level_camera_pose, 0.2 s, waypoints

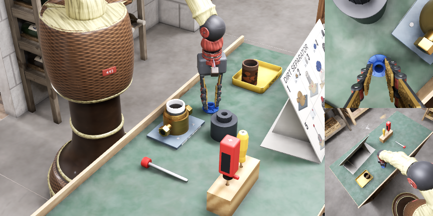R 132 1062 1527, 0 100 -1, -100 0 -8, 27. Camera 1102, -2 58 81, 100 3 0
R533766632500600499400500492027

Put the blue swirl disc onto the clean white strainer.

R533766632500600499400500492014
